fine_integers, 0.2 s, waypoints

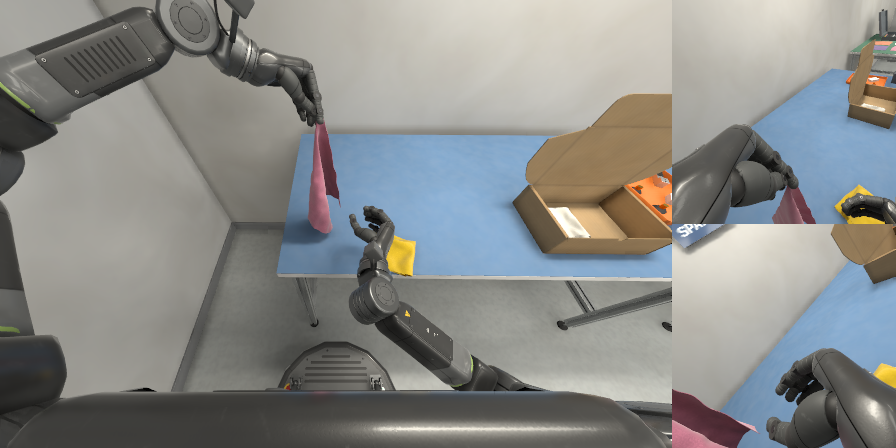R 433 -61 943, 85 49 -20, 50 -87 0, 26, tips 15 27 124, 21 68 125, 4 68 125, -12 68 121, -28 71 109. L 509 36 1150, -23 -48 -85, -81 57 -10, 0, tips 12 -55 121, 21 -44 123, 2 -53 127, -13 -47 122, -27 -49 110. Base. Head 0 52. Camera 84 1 1381, 59 0 -81, 0 -100 0
43313,-6141,94325,-21344,-5758,-17450,2603,1527,2678,12423,2082,6770,12536,397,6793,12527,-1217,6827,12133,-2807,7057,10909,50900,3619,115009,11907,-23748,4687,0,1248,-5512,12135,2121,-4409,12336,249,-5250,12667,-1263,-4712,12201,-2723,-4883,10958,0,0,0,-9,9012

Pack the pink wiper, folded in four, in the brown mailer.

46548,-3112,93250,-21228,-5936,-17343,2696,1532,2570,12444,2083,6820,12534,395,6774,12529,-1220,6818,12136,-2855,7059,10980,50898,3628,115017,11903,-23748,4687,0,2107,-8761,10019,1768,-2526,11188,478,-3587,11796,-1263,-4706,12202,-2716,-4880,10958,-23,42,-3,-8,8923
